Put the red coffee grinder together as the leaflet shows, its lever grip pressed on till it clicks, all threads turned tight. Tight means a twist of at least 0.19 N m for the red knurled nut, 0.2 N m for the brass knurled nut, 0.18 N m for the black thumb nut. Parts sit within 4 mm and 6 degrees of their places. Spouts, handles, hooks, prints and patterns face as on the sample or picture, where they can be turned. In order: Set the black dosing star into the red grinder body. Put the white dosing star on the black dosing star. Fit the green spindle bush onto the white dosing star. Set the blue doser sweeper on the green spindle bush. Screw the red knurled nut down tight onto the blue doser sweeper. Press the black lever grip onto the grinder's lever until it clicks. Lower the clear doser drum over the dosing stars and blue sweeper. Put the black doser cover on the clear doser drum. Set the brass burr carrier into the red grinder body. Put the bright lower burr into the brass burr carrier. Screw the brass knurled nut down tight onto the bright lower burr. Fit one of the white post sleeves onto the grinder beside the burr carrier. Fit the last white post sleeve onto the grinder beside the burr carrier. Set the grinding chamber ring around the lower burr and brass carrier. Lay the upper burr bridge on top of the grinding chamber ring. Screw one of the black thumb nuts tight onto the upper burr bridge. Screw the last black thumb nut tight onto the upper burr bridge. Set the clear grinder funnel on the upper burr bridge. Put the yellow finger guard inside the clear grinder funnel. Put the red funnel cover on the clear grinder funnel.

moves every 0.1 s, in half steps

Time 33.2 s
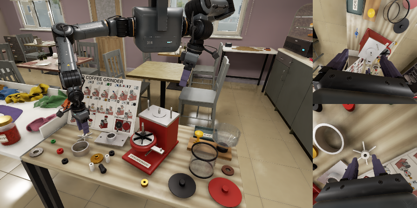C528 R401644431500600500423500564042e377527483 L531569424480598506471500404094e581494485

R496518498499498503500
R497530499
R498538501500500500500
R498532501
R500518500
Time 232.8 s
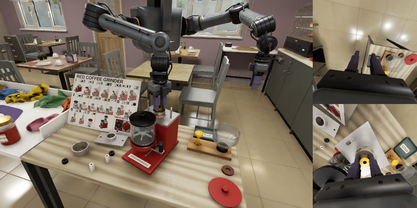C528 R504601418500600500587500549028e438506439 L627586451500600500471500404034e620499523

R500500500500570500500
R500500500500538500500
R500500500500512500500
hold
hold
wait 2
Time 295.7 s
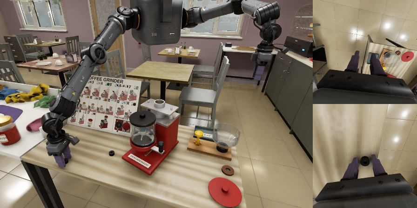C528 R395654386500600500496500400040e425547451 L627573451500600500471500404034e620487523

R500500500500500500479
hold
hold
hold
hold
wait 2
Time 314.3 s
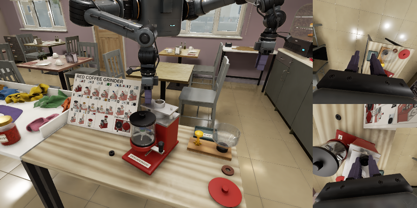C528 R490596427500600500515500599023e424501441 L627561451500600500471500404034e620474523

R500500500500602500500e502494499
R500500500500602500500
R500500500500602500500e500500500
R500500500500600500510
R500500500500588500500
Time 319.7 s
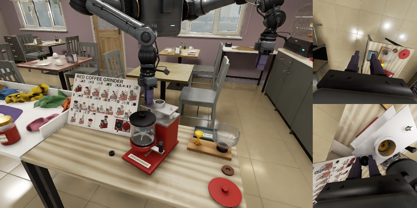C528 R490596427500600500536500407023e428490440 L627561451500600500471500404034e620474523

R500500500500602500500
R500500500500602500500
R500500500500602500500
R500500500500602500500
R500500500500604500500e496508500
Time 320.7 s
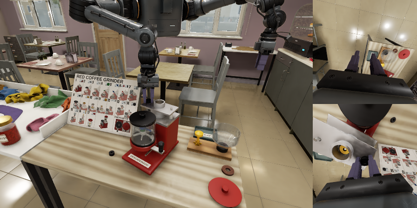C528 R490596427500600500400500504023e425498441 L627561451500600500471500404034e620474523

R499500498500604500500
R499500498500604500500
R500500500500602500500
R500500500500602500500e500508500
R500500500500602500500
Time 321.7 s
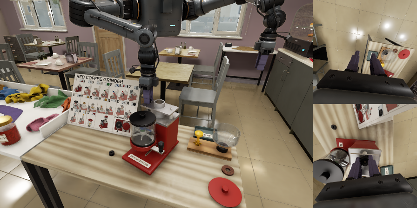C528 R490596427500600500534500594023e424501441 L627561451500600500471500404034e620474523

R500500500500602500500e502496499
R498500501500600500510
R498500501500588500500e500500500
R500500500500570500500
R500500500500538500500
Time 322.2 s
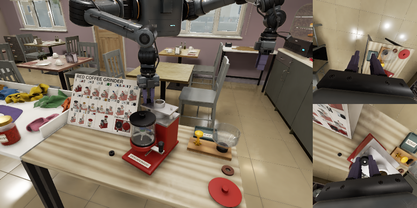C528 R490596427500600500597500526023e424501441 L627561451500600500471500404034e620474523

R500500500500512500500
hold
hold
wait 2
R500500500500472500500
R500500500500442500500
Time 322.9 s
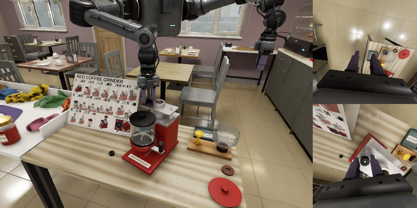C528 R490596427500600500597500524033e424501441 L627561451500600500471500404034e620474523

R500500500500420500500
R500500500500406500500e503486498
R500500500500400500500
R500500500500400500500
R500500500500400500500
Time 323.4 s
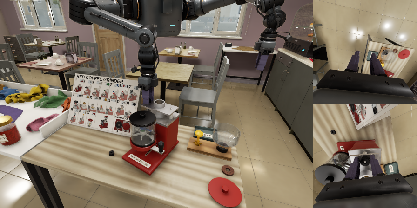C528 R490596427500600500538500592033e424499441 L627561451500600500471500404034e620474523

R500500500500400500500e508484495
R500500500500400500500
R499498498500398500500
R498500501498398501500
R500500500498400501500e508484497
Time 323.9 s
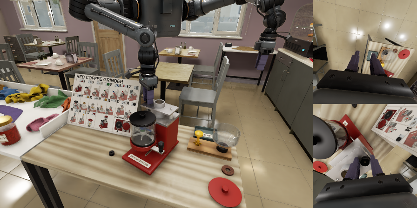C528 R490596427500600500454500589033e425496441 L627561451500600500471500404034e620474523

R500500500500400500500
R502500499500400500500
R498500501500398500500
R500500500500398500500e506480498
R500500500500400500500
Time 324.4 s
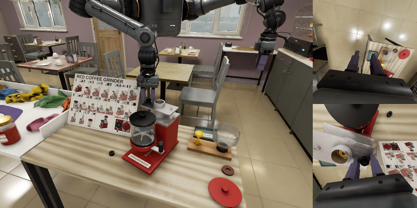C528 R490596427500600500400500502033e427491440 L627561451500600500471500404034e620474523

R500498500500400500500
R498500501500400500500
R500500500500402500473
R500500500500414500500
R502500499500432500500
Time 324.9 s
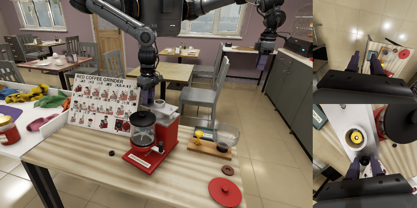C528 R490596427500600500438500422033e428488440 L627561451500600500471500404034e620474523

R500500500500462500500
R500500500500488500500
hold
hold
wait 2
R500500500500530500500
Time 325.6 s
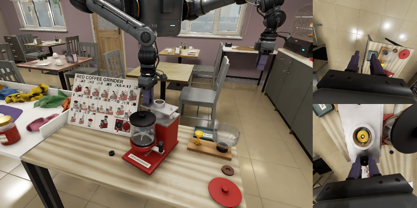C528 R490596427500600500452500412023e429488440 L627561451500600500471500404034e620474523

R500500500500562500500
R500500500500586500500
R500500500500600500500
R500500500500606500500e496510500
R499500498500608500500
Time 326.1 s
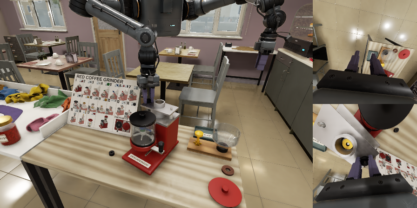C528 R490596427500600500406500466023e427492440 L627561451500600500471500404034e620474523

R499500498500608500500
R499500498500608500500
R499500498500608500500e494512502
R499500498500604500500
R499500498500588500500
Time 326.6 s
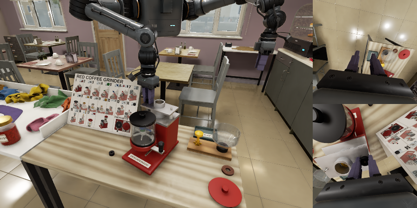C528 R490596427500600500429500570023e426496441 L627561451500600500471500404034e620474523

R499500498500570500500
R499500498500560500500
R497500499500558500500e500502500
R497500499500560500500
R497500499500558500500
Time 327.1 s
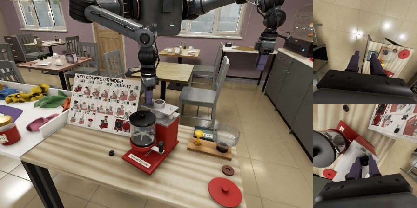C528 R490596427500600500481500598023e425498441 L627561451500600500471500404034e620474523

R500500500500484500500
L500498500
hold
R500500500
hold
R500500500500502500500
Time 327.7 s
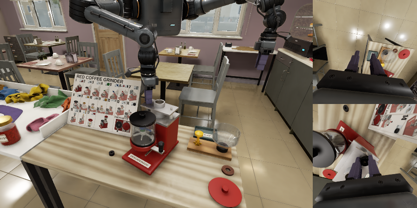C528 R490596427500600500476500597023e425498441 L627561451500600500471500404034e620474523

R500500500500512500500
R500500500500522500500
R500500500500518500500
hold
hold
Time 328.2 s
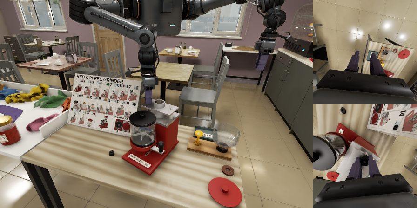C528 R490596427500600500484500599023e424499441 L627561451500600500471500404034e620474523

R500500500500520500500
R500500500500532500510
R500500500500524500500
hold
hold
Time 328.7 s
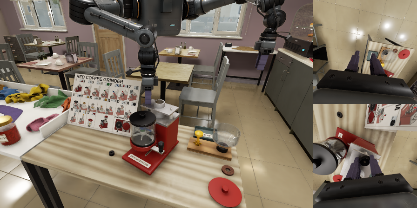C528 R490596427500600500498500600033e424499441 L627561451500600500471500404034e620474523

hold
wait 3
R500500500500500500503
hold
hold
hold
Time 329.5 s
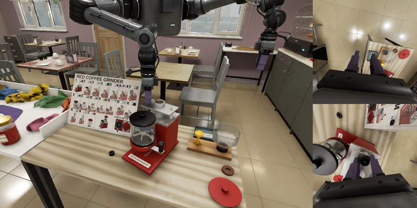C528 R490596427500600500499500600035e424499441 L627561451500600500471500404034e620474523

hold
hold
hold
R500488500e502490499
R497474499500498500504e496480500
R485462488500484500500
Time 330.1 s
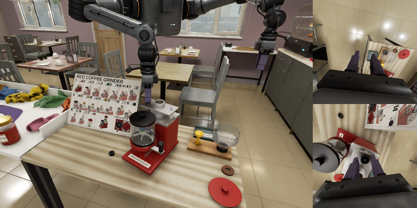C528 R490593427500600500499500600036e424497441 L627560451500600500471500404034e620473523

R467462478500468500500
R447494465500454500500
R432534456500444500500
R424554454500440500500
R424554451500438500500
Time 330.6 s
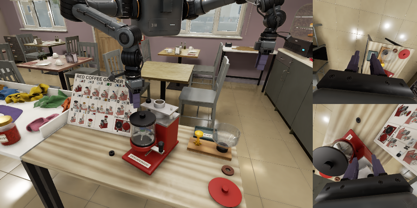C528 R475596417500600500456500590040e414496445 L627561451500600500471500404034e620474523

R423554449500438500500
R426554450498440501500e485506510
R428560453498440501500e497508502
R436568458500438500500
R446578463500438500500
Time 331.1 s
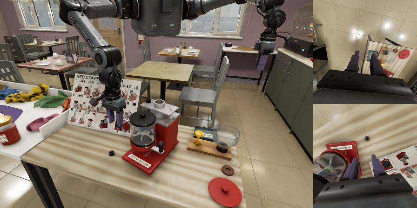C528 R453615403500600501411499545040e412500446 L627561451500600500471500404034e620474523

R455586469497440499500
R467592478497440499500 L500500500
R480594487500442500500
R491586494500452500500
R499570498497464499500
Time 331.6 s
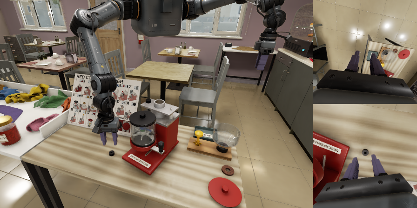C528 R446639399500600500400500495040e422513444 L627561451500600500471500404034e620474523

R500548500497480499500
R500528500500494500500
R502512499
hold
hold
hold
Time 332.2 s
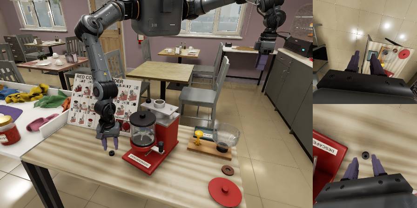C528 R446645399500600500401500489040e426518444 L627561451500600500471500404034e620474523

hold
R497510502
R495522503500502500500
R498534504
R501542502
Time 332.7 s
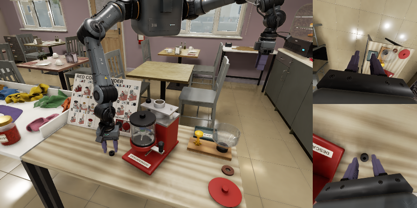C528 R446650399500600500401500490040e428521444 L627561451500600500471500404034e620474523

R501534502
R500522500
hold
R500502500
R500500500500502500479
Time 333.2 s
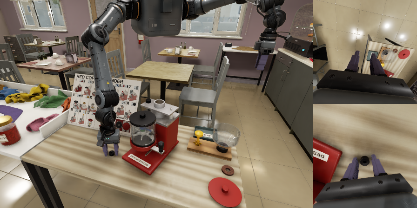C528 R446654399500600500401500490040e431526445 L627561451500600500471500404034e620474523

hold
hold
hold
hold
hold
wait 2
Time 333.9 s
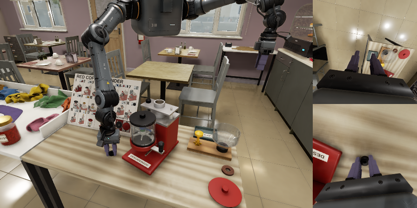C528 R446654399500600500400500491024e431526445 L627561451500600500471500404034e620474523

R498488501
R498472501500496500500
R499444498500482500500e462458496
R499422498500464500500e450446496
R499404498500452500500
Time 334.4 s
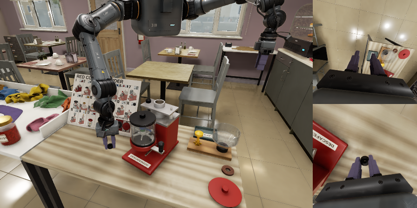C528 R445640399500600499404500472024e423517445 L627561451500600500471500404034e620474523

R500396500502448499500e447432505
R500394500502446499500
R501394502500444500500
R508394502501444502500
R517398504501444502500e473458510
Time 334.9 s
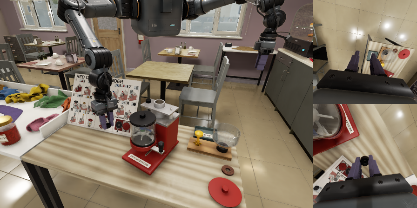C528 R447610400500600499432499427024e410499447 L627561451500600500471500404034e620474523

R536404505501444502500e486468504
R555414508503444501500e507470496
R579432509502446499500e528468485
R593452512500446500500
R599468515501444502500
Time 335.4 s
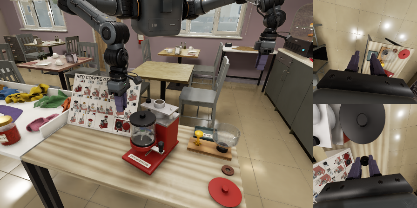C528 R466591402500600499479499402024e413490446 L627561451500600500471500404034e620474523

R604478515500444500500
R606482514500446500500
R604482515500446500500
R604482515502444499500
R604482515502444499500e586478486
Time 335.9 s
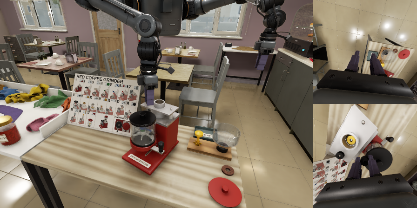C528 R495586406500600500532500405024e434487439 L627561451500600500471500404034e620474523

R604482515500446500500
R599486515500448500500
R578510512499456498500
R552532507499466498500
R524536504500482500500
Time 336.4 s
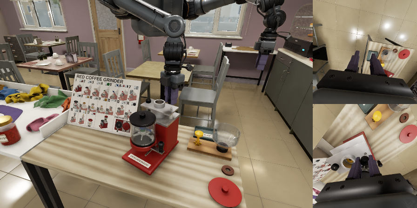C528 R516587409500600500567500425024e455485437 L627561451500600500471500404034e620474523

R507526500
R500512500
hold
hold
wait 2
R500502500498500501500
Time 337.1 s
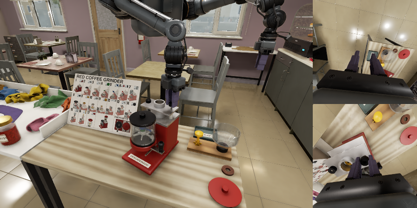C528 R517591409500600500568500427024e457487437 L627561451500600500471500404034e620474523

R502506499498500504500
R503510501498500504500
R502510499
R499510498
R500510500
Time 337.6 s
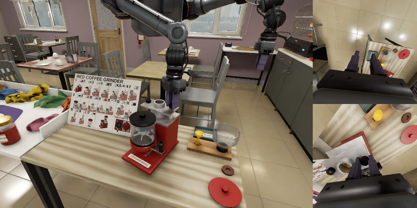C528 R517593409498600498568500427024e459488437 L627561451500600500471500404034e620474523

R501510502
R501510502
R500510500
hold
hold
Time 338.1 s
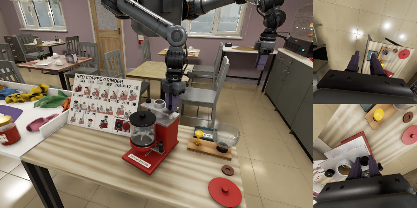C528 R517595409498600498568500427024e459489437 L627561451500600500471500404034e620474523

hold
hold
R502498499500528500500
R502498499500560500500
R503498501500582500500
R503498501500596500500
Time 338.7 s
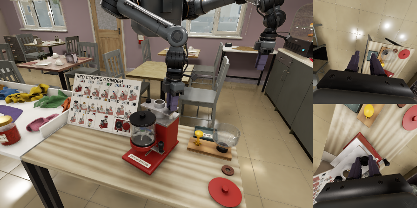C528 R517595409498600499543500410023e459492437 L627561451500600500471500404034e620474523

R503498501499602498500
R503498501499604498500
R503498501500604500500
R503498501500602500500e498506501
R503498501500602500500e498500501
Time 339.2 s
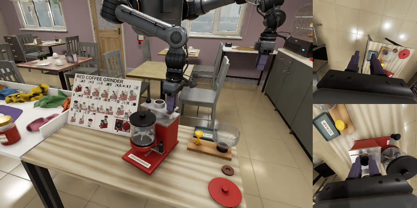C528 R517595409498600501448500414023e457498437 L627561451500600500471500404034e620474523

R504498502500604500500e497496502
R504498502499604498500
R504498502500604500500e492504503
R504498502502604499500e496498498
R504498502501602497500
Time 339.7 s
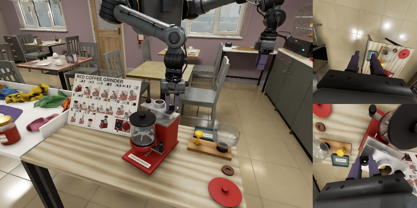C528 R517595409500600502400500507023e456498437 L627560451500600500471500404034e620474523

R504498502499602498500e490504499
R504498502500604500500
R506498501502604499500e496508500
R506498501501604497500e496498498
R506498501501602497500
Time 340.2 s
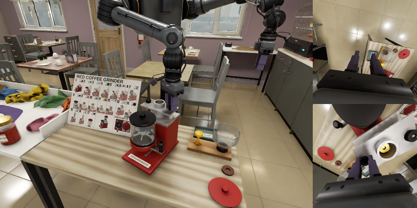C528 R517595409502600501452500588023e454499437 L627561451500600500471500404034e620473523

R506498501501602497500e496504498
R506498501501604497500e499496498
R504498500501604497500
R504498500499602498500
R504498500499602498500e496516500
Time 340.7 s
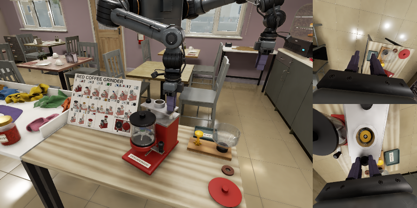C528 R517595409502600499538501592023e452502437 L627561451500600500471500404034e620473523

R504498500501604497500e503502498
R504498500499602498510
R504498500499588498500
R504498500501568497500
R504498500501540497500
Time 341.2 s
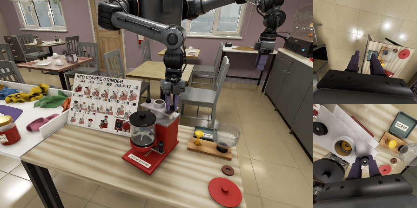C528 R517595409500600497598500521024e453505437 L627561451500600500471500404034e620474523

hold
hold
hold
hold
hold
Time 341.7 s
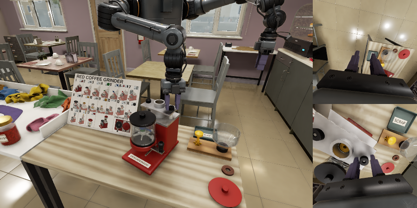C528 R517595409501600497599500516033e452505437 L627561451500600500471500404034e620474523

R500500500500472500500e505490497
R500500500500440500500
R500500500500418500500
R500502500498406501500
R500500500498400501500e503476498
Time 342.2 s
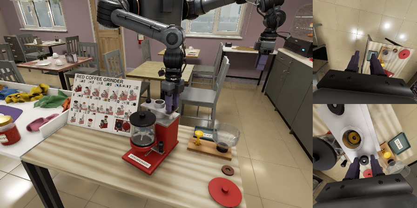C528 R517595409502600498567500574033e452502437 L627561451500600500471500404034e620474523

R500500500500398500500
R500498500500396500500
R501500502500396500500
R501500502500398500500e511476498
R500500500500398500500
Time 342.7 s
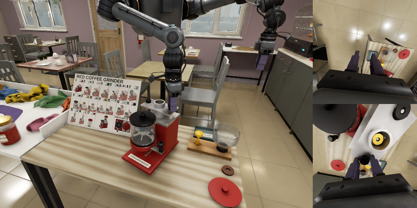C528 R517595409503600500474500597033e454496437 L627561451500600500471500404034e620474523

R500498500500398500500
R498500501498398501500
R498500501498398501500e518472503
R500500500500398500500
R500498500500398500500
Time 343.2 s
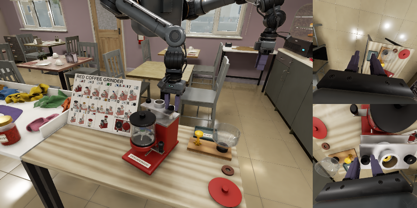C528 R517595409501600502405500532033e458489437 L627561451500600500471500404034e620474523

R497500499500398500500e510490501
R500500500500398500500e504500500
R502502499500398500500
R498502501500396500500e506502501
R500498500500396500500e506502501
